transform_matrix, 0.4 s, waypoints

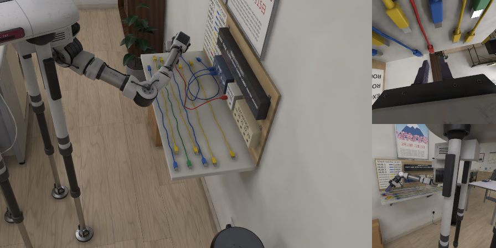R 827 69 858, 27 66 -70, -93 37 0, 27. Base. Camera -211 -1331 1988, 47 55 -69, 81 -58 8
matrix: -0.260 -0.928 0.267 0.827 -0.653 0.373 0.659 0.069 -0.711 -0.003 -0.703 0.858; gripper: 0.027
base: 0.000 0.000 0.000

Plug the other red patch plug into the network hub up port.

matrix: -0.265 -0.928 0.262 0.837 -0.651 0.373 0.662 0.081 -0.712 0.005 -0.702 0.821
